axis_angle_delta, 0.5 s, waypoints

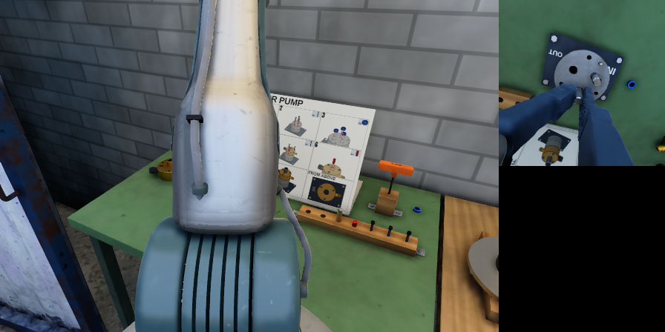R 479 191 102, 0 3 -100, 4 100 3, 10. Base. Camera -130 -104 601, 77 37 -52, 43 -90 -2

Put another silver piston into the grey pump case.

position: 0.0 0.0 -1.6; rotation: 0.64 0.76 0.10 0.1; gripper: 0.0
base: 0.0 0.0 0.0
